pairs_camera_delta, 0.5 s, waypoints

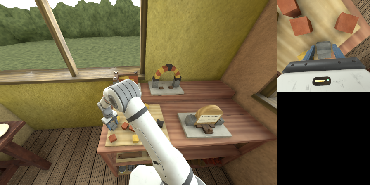R -205 269 787, 14 83 54, -60 50 -62, 61. Base. Head 8 39. Camera 753, 0 -77 -63

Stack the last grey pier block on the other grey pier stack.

position x=+0 y=+5 z=+5 rotation rx=+0.0 ry=-0.3 rz=-0.1 grip=-21 | base forward=+0 left=+0 turn_left=+0.0
